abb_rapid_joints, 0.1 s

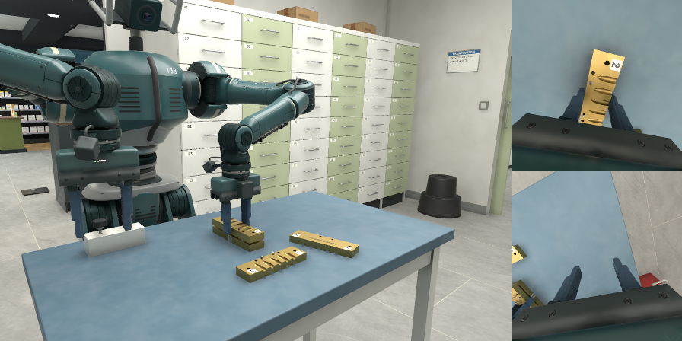R joints 105 44 -115 93 -80 76 -126, 498 -238 128, 0 0 -100, -16 -99 0, 58. L joints 87 26 -107 103 -97 73 79, 415 74 33, 0 0 -100, -2 100 0, 42. Torso joints 431. Base. Camera 1056 -373 320, -77 61 -19, 62 79 0
T_ROB_R: MoveAbsJ [104.8,44.0,-114.5,92.9,-79.8,75.8,-125.6], vmax, fine, tool0;
T_ROB_R: g_MoveTo 57.8;
T_ROB_L: MoveAbsJ [86.9,26.0,-107.3,102.7,-97.4,72.7,79.3], vmax, fine, tool0;
T_ROB_L: g_MoveTo 41.8;
Set_torso [430.8];
Set_base [0.0,0.0,0.0];

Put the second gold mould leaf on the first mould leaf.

T_ROB_R: MoveAbsJ [104.7,44.0,-114.5,92.9,-79.8,75.7,-125.6], vmax, fine, tool0;
T_ROB_L: MoveAbsJ [86.3,25.9,-107.6,102.2,-97.8,72.3,79.0], vmax, fine, tool0;
T_ROB_L: g_MoveTo 29.7;
Set_base [0.1,0.2,0.0];
